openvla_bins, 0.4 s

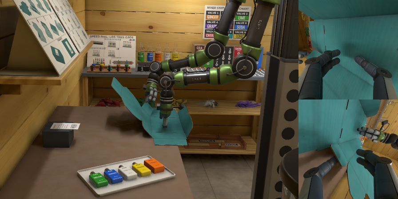R 1 18 2030, -5 64 -77, 41 -69 -60, 41, tips 0 -30 145, 12 28 147, -12 28 147. L 71 106 1854, -5 61 79, 1 79 -61, 35, tips 0 24 143, 12 -28 147, -12 -28 147. Base. Camera 1422, 3 -96 -27

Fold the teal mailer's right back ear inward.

142 128 90 155 160 92 80 128 129 128 128 128 128 128 128 128 128 128 128 128 128 128 147 128 128 128 128 128 128 128 128 128 128 128 128
